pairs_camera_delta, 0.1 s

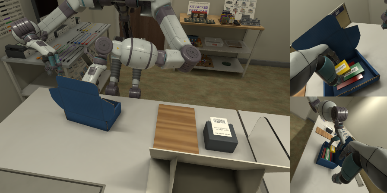R -458 -122 932, 11 92 39, 82 13 -56, 44, tips 22 14 153, 22 102 155, 9 54 93. L -258 6 906, -4 80 60, 31 -56 77, 44, tips 21 -24 153, 30 -90 154, 5 -87 154. Base. Camera 681, 3 -79 -61

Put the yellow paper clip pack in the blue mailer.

R: position x=+0 y=+0 z=+0 grip=-1 thumb thumb_x=+0 thumb_y=+0 thumb_z=+0 index index_x=+0 index_y=+0 index_z=+0 middle middle_x=+0 middle_y=+0 middle_z=+1 | L: position x=-1 y=+5 z=+1 rotation rx=-0.2 ry=+0.3 rz=+0.1 grip=-15 thumb thumb_x=-1 thumb_y=-9 thumb_z=-1 index index_x=+0 index_y=+1 index_z=+0 middle middle_x=+0 middle_y=+7 middle_z=-2 | base forward=+0 left=+0 turn_left=+0.0
